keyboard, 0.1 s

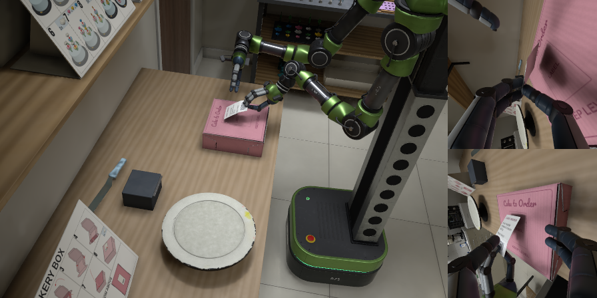R 99 1051 1546, -15 71 -69, 9 71 70, 74, tips 0 -46 145, 12 44 146, -12 45 146. L 155 1055 1426, -91 31 -28, 32 95 0, 0, tips 0 7 144, 12 -5 146, -12 -6 146. Base. Camera 1221, 4 68 74, 100 -5 0

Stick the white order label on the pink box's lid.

R> x1 L> a1 f3 w1 k1
